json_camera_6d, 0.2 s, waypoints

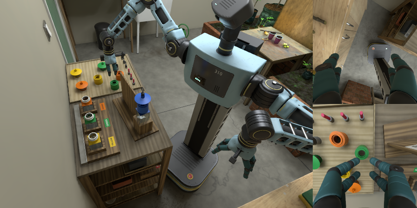R -277 -201 1163, -6 68 73, 33 71 -63, 21, tips 18 -18 131, 19 18 131, -19 19 131, -19 -19 131. L 283 209 699, -5 67 74, -72 -54 44, 112, tips 19 66 131, 19 -66 131, -19 -66 131, -19 66 131. Base. Camera 1708, 5 -67 -74
{"right": {"position": [-0.277, -0.201, 1.163], "rotation": [0.943, -0.206, 0.263, 0.329, 0.707, -0.626], "gripper": 0.021, "thumb": [0.018, -0.018, 0.131], "index": [0.019, 0.018, 0.131], "middle": [-0.019, 0.019, 0.131], "ring": [-0.019, -0.019, 0.131]}, "left": {"position": [0.283, 0.209, 0.699], "rotation": [-0.694, 0.508, -0.510, -0.718, -0.539, 0.440], "gripper": 0.112, "thumb": [0.019, 0.066, 0.131], "index": [0.019, -0.066, 0.131], "middle": [-0.019, -0.066, 0.131], "ring": [-0.019, 0.066, 0.131]}, "base": [0.000, 0.000, 0.000]}

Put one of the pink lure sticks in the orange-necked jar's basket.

{"right": {"position": [-0.277, -0.201, 1.164], "rotation": [0.943, -0.206, 0.262, 0.329, 0.706, -0.627], "gripper": 0.021, "thumb": [0.018, -0.019, 0.131], "index": [0.019, 0.019, 0.131], "middle": [-0.019, 0.019, 0.131], "ring": [-0.019, -0.019, 0.131]}, "left": {"position": [0.283, 0.208, 0.699], "rotation": [-0.694, 0.507, -0.511, -0.718, -0.538, 0.442], "gripper": 0.112, "thumb": [0.019, 0.066, 0.131], "index": [0.019, -0.066, 0.131], "middle": [-0.019, -0.066, 0.131], "ring": [-0.019, 0.066, 0.131]}, "base": [0.004, 0.003, -0.014]}
